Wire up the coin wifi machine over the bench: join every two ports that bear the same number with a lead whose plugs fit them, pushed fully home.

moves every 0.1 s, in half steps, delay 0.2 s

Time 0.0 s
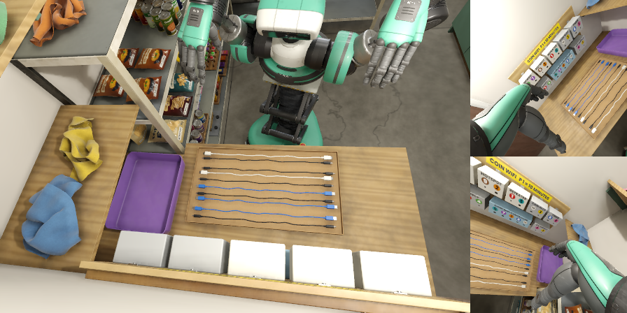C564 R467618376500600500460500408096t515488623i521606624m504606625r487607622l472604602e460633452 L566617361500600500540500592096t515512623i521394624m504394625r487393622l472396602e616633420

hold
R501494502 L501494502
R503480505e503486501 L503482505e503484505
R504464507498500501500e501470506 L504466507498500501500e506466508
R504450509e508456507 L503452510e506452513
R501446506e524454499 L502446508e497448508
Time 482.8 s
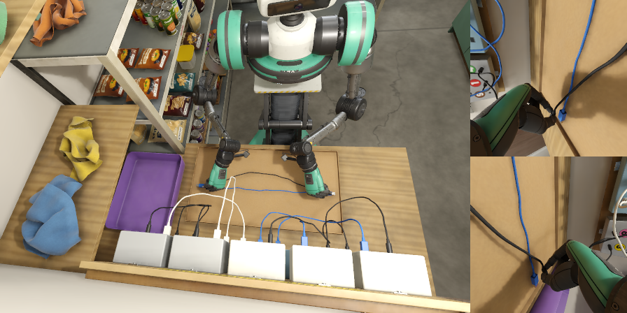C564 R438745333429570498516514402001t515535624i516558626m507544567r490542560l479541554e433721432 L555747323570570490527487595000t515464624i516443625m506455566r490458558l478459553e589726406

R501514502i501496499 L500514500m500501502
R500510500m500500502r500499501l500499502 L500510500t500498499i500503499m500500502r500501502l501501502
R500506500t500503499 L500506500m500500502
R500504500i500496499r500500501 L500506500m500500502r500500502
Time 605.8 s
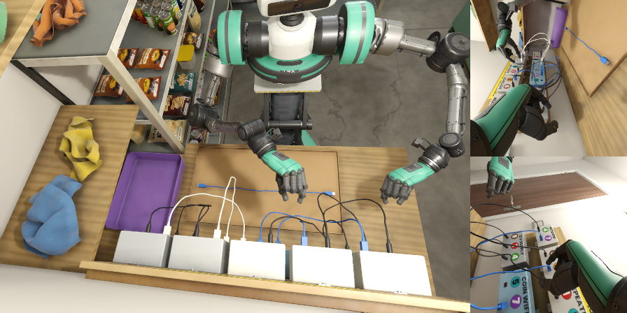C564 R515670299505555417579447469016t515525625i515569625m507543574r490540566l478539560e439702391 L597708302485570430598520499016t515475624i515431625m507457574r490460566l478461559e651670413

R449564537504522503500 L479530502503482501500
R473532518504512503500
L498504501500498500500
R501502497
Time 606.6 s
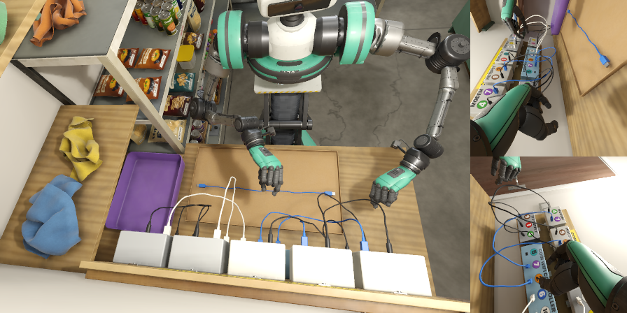C564 R501687309488557419571448453016t515525625i515569625m507543574r490540566l478539560e435714408 L593717302496573432597520516016t515475624i515431625m507457574r490460566l478461559e651671412

hold
hold
hold
R473532518503510501500 L505488491499504503500t500496500i500504500
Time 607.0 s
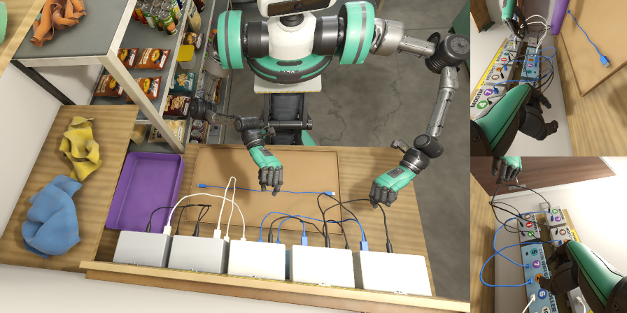C564 R501687309488557419571448453016t515525625i515569625m507543574r490540566l478539560e435714408 L592716302496573432597520516016t515475624i515431625m507457574r490460566l478461559e651671412

R447564537505522502500 L505476479499510507500e493514486
R434580546506528504500 L503462465498518510500t500496500e484524468
R430578544507530505500t500503500i500497500 L499452453499522512500t500497500i500504500
R429578542510530506500t500504499i500497499 L483452444498524514500
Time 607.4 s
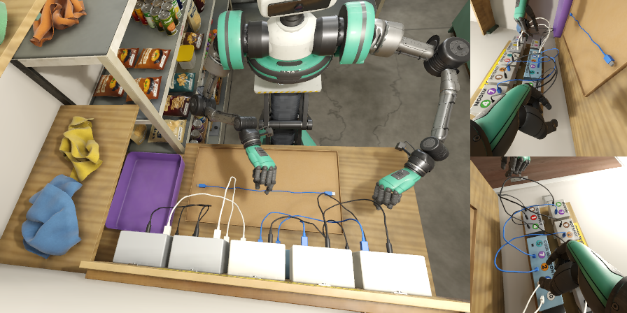C564 R494696314480559422567450445016t515525625i515569625m507543574r490540566l478539560e433716415 L593713299491573432597523511011t515472624i516434625m507457574r490460566l478461559e650672411

R428576540512532505500t500513497i501488497m500500498r500500498l501500498 L468458435498524514500t500489497i501511497m500499498r500500498l501500499
R427570536514534506500t500501500i500499500m500500501r500501500l501500500 L456466428498522514500t500501500i499500500m500499500r500501500l501500501
R426566535515534508500t500508498i501492498m500500499r500500499l500500499 L448474427499520516500t501492498i501508498m500500499r500500499l500500499
R425560533515534508500t499495501i499504501m499500502r500500501l500500501 L439482432498518514500t500504502i499496502m499500502r500500501l500500501
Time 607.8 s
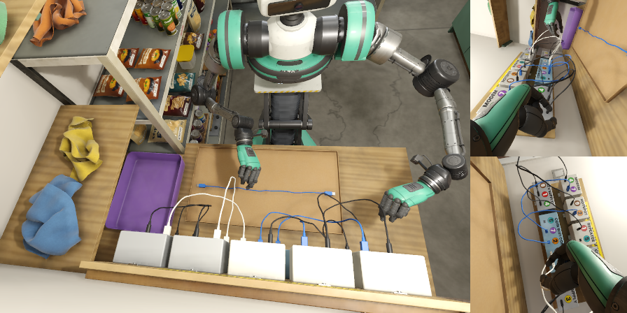C564 R478712323462564433555457428005t515533623i516562624m507543573r490540565l479539559e432720432 L588704287471570434594533494001t515465623i516442624m507456573r490460565l479461559e642681398

R427556529517534507500t500504499i500496499m499500500 L434488439498512510500t501495499i501505499m499500500r500500499l500500499
R429550524517534507500t500495502i499504502m500500501 L427492456497504504500t499504501i499495501m500500501r500500501l500500501
R429546519519534506500t500496501 L423498476496498500500e469500473
R429542515519532506500 L428506495496496497500i499495501
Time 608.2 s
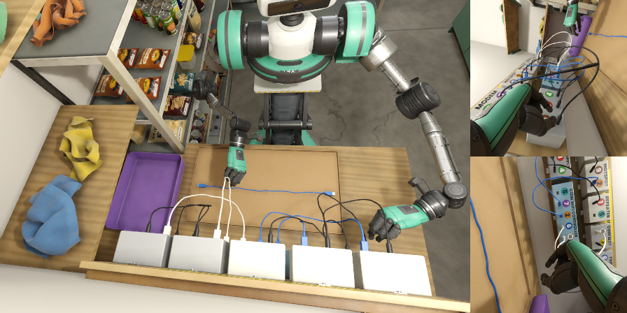C564 R462725330445568452537469413004t515533623i516561624m506543574r490540566l479539559e433721441 L574700273457566438589541482000t516465623i516443624m506456574r490460565l479461559e625684379

R433540513520530504500 L441510507497494495500
R435538508520530504500 L462516508497494495500
R436538505520530504500 L479522506
R439536503520528504500e504502476 L490522503
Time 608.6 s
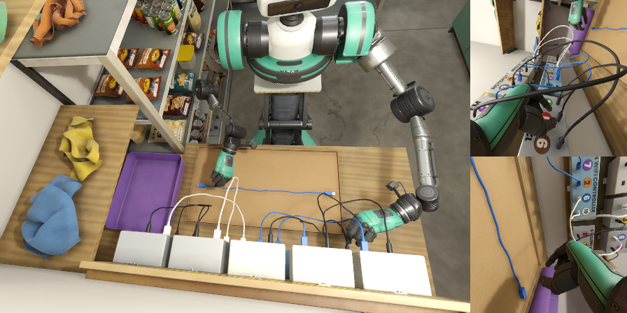C564 R447735333434571476517482403010t515529624i515564626m507543574r490540566l479539560e435722442 L560701272461566435591538484006t515468624i515438625m507456574r490460566l478461560e620685376

R443538502520526504500 L498516501
R452536502515520504500 L500512500
R465532502510514502500 L500510500
R482518500504508500500
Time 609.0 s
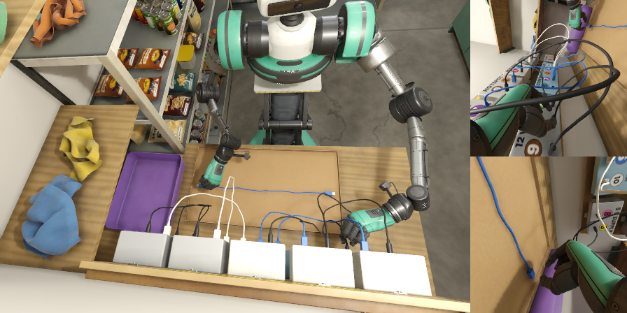C564 R434743335430571500497497400010t515529624i515564626m507543574r490540566l479539560e436723437 L558706272462566435591538485006t515468624i515438625m507456574r490460566l478461560e620687377

R496506500
hold
hold
R500500500 L500500500
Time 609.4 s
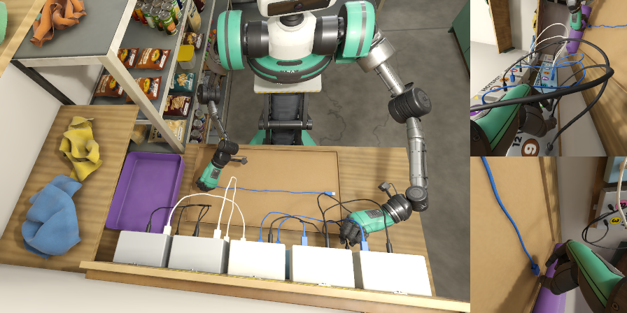C564 R430746335430571505492500400010t515529624i515564626m507543574r490540566l479539560e437723436 L558707272462566435591538485006t515468624i515438625m507456574r490460566l478461560e620688377

hold
Lt500498500i500502500
L499502498t500496500i500504500
L498504496
L497502495t500496500i500504500
Lt500497500i501504500
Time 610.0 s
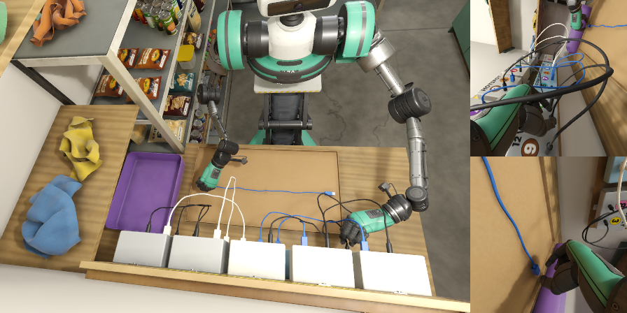C564 R430746335430571505492500400010t515529624i515564626m507543574r490540566l479539560e437723436 L558707272462566435591538485004t515467624i516440625m507456574r490460566l478461560e620688377

L501498497t500497500i501505500
L501500497t500502500i501505500
L501500493t500497499i500504498
L501500488t501487496i502513495m500500498r500500497l501500498
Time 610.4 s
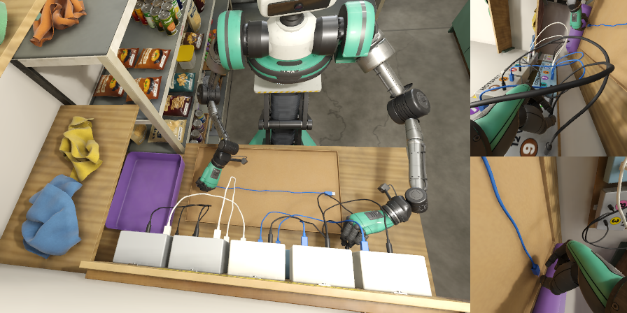C564 R430746335430571505492500400010t515529624i515564626m507543574r490540566l479539560e437723436 L558707271462566435591538485000t515463624i516444626m507456574r490460566l478461560e619688376

L501498484t502478492i504520491m500500497
L501498479t502477491i504522490m500500497r500500497l501500497
L501498475m500500497r500500497l501500497
L501500470m500500497r500500497
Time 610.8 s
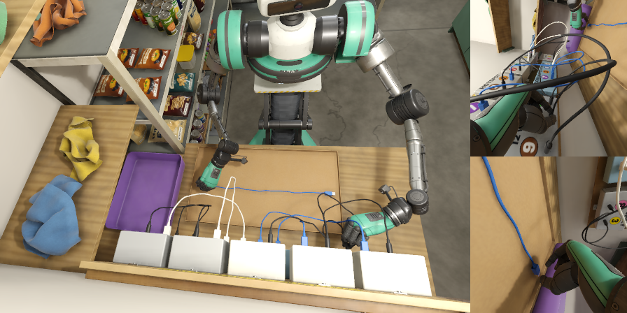C564 R430746335430571505492499400010t515529624i515564626m507543574r490540566l479539560e437723436 L558707270462566435591538484000t517462624i516446625m507456572r490460564l479461558e617687375

L502502472m500500497r500500497l500500498
Lm500500497r500500497l500500498
L503504483
L503504492m500500497r500499497l500499498
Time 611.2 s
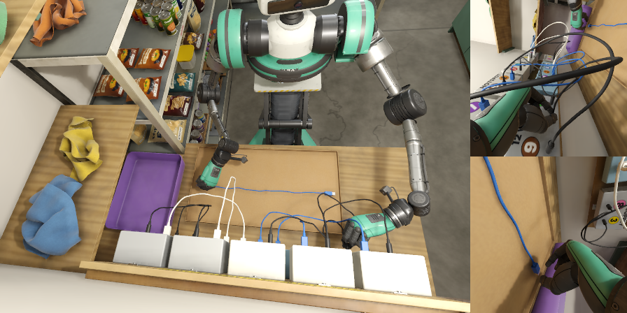C564 R431746336430571505492499400010t515529624i515564626m507543574r490540566l479539560e437723436 L558707269461566436591538484000t520462624i518446625m507456569r490460561l479461555e615687373

L499504498
L500504504m500500497l500499498
L500502504500498500500
Lm500499498r499499499l500499499
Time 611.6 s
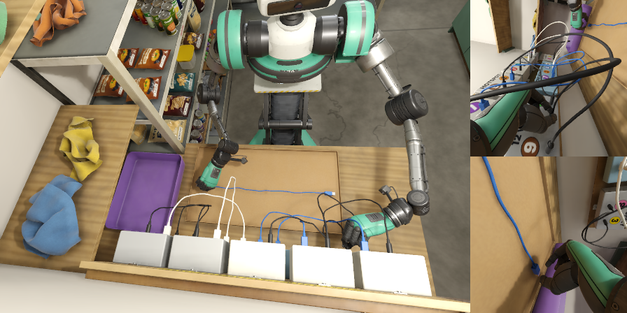C564 R430746335430571505492499400010t515529624i515564626m507543574r490540566l479539560e437723436 L558707270462566435591538484000t518462624i517446625m507456565r490460558l479460553e617687375

hold
hold
Lt501481493i503520491m500500501
L499498503t500491497i501509496m500502503r500500502l500500502
L501498506t499503500i499497499m500500506r500501506l500501503
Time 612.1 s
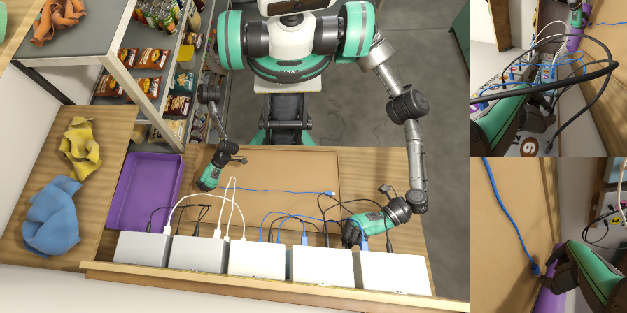C564 R430746335430571505492500400010t515529624i515564626m507543574r490540566l479539560e437723436 L558707270462566435591538485000t516461624i517446625m507455563r490459557l478459551e618688375

L502496508t499507500i499492500m500501506l501502507
L502492508t499507500i499492500m500500505
L503486505r500500502e512490501
L502482504i499498500m500500502r500500502l500500502
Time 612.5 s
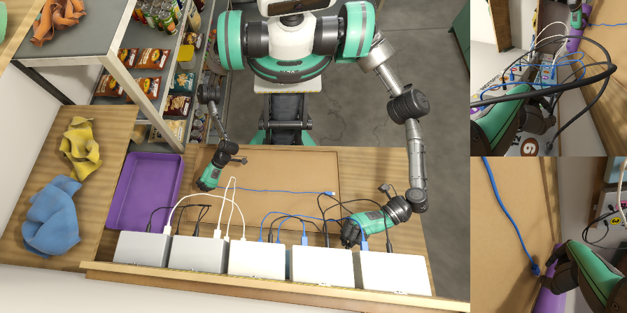C564 R430747335430571505492500400010t515529624i515564626m507543574r490540566l479539560e437723436 L558707271462566435591538485002t515466624i516441625m507456569r490460562l479460556e619688376

L507478501m500500502r500500502
L526472498501502502500m500500502r500500502
L548472498500506504500t500499500m499500502r500500502
L575484503504506507500
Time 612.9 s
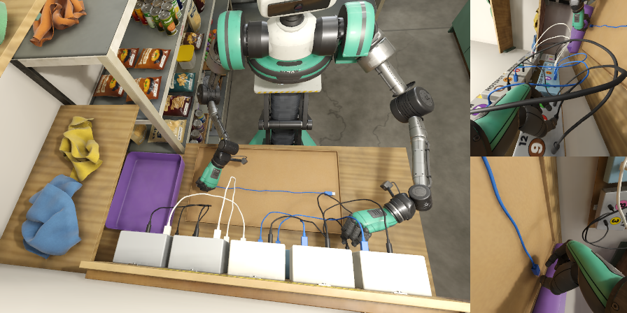C564 R430746335430571505492500400010t515529624i515564626m507543574r490540566l479539560e437724436 L559703272462566435591538485007t515469624i515437625m507457572r490460565l478461559e621686376

L592498515505506506500
L593506539504496498500m500500501
L584508566501486488500e587492582
L570498588499488485500e596478600
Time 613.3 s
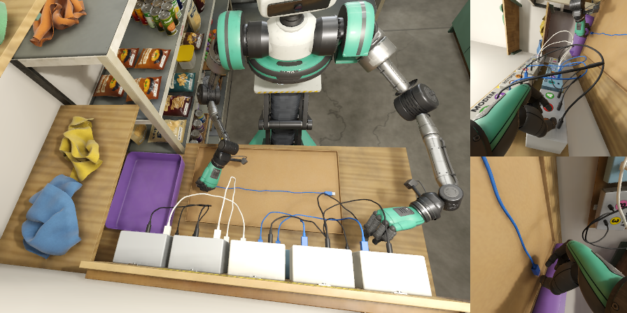C564 R430747335430571505492500400010t515529624i515564626m507543574r490540566l479539560e437724436 L575700274457566438589542483007t515468624i515437625m506457574r490460566l478461559e623684378

L555488598498494487500e585466599
L526480601496500488500e571454594
L492474600495502489500
L452474588495502489500
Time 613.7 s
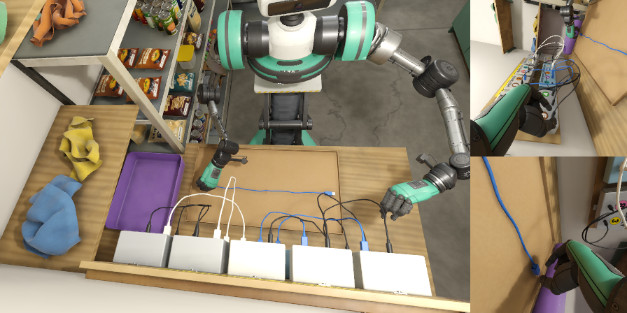C564 R431746335430571505492500400010t515529624i515564626m507543574r490540566l479539560e437723436 L590699292469568434594533490006t515468624i515437625m506457574r490460566l478461559e642681397

L421478575496502488500
L403482557497500490500
L395486541498498492500
L389490524497498495500
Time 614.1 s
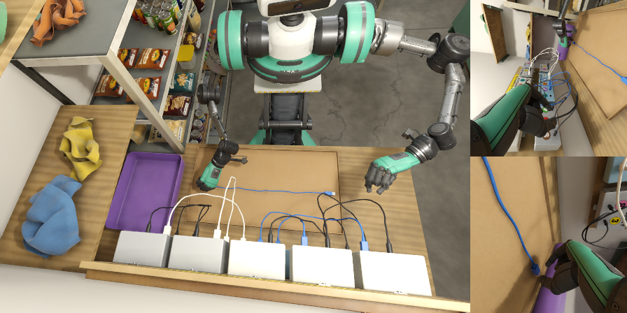C564 R430746335430571505492500400010t515529624i515564626m507543574r490540566l479539560e437724436 L578694310474569432596524488006t515468624i515437625m506457574r490460566l478461559e651669411

L385492512497500495500
L386496501497500495500
L387498493497500495500
L386500487498498496500e434538417
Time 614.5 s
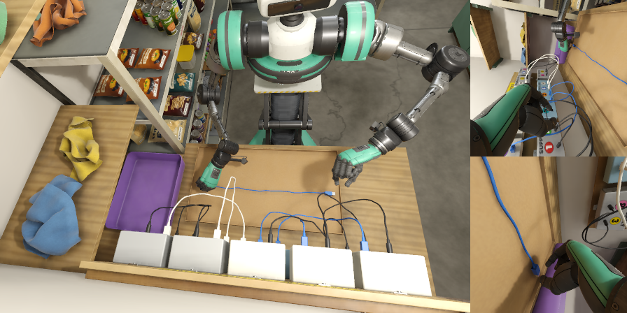C564 R430746335429571505492500400010t515529624i515564626m507543574r490540566l479539560e437724436 L555693314478568430598519488006t515468624i515437625m506457574r490460566l478461559e647674404

L387502480498498496500
L391504474
L393508468499500498500
L393512464498500496500
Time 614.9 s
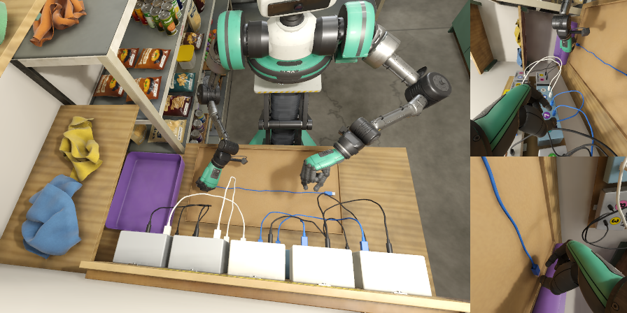C564 R430746335429571505492500400010t515529624i515564626m507543574r490540566l479539560e437724436 L531693311481568429598515489006t515468624i515437625m506457574r490460566l478461559e633682386

L395514460
L397518455499498498500
L400520451
L401518449499500498500
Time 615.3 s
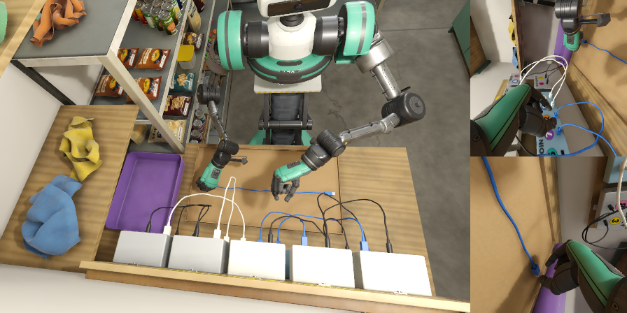C564 R430746335430571505492500400010t515529624i515564626m507543574r490540566l479539560e437724436 L508695303483568429598513488006t515468624i515437625m506457574r490460566l478461559e613687372

L403516443
L404510441
L404506442499500498500
L411508446
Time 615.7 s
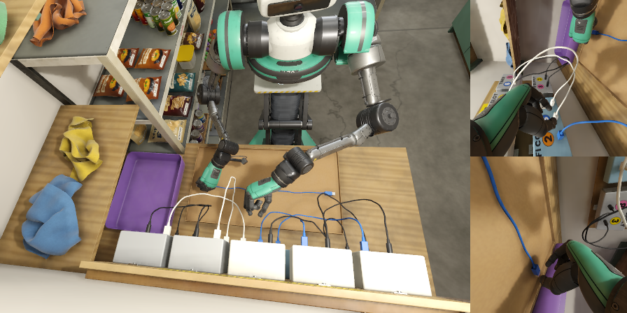C564 R430746335430571505492500400010t515529624i515564626m507543574r490540566l479539560e437724436 L487698292484568429599512489006t515468624i515437625m506457574r490460566l478461559e591686364

L420514455e397458500
L442524469e427464505
L466530481e453478505
L488532490e479492504
